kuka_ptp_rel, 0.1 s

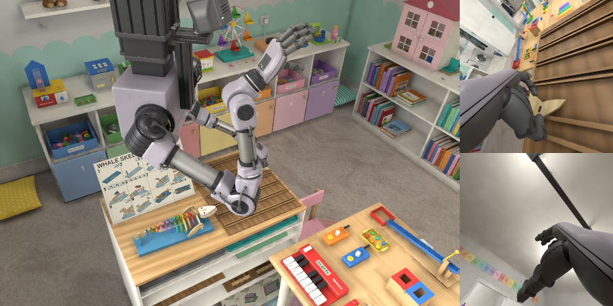R joints 57 6 132 -152 57 -170, 461 -76 964, 87 49 4, -3 -3 100, 96, tips 15 -12 123, 26 105 124, 5 106 125, -16 106 122, -40 102 103. L joints -15 29 78 41 -34 -32, 330 485 43, -6 16 -99, -96 27 11, 24, tips 15 -20 108, 23 -73 109, 5 -43 75, -11 -39 66, -27 -38 60. Torso joints 688. Base. Camera 431 -1056 1388, -13 76 -64, 98 18 2

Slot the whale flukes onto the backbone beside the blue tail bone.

L: PTP_REL {A1 0.18, A2 0.02, A3 -0.26, A4 0.19, A5 0.02, A6 -0.23}
L: GRIP(23.9)
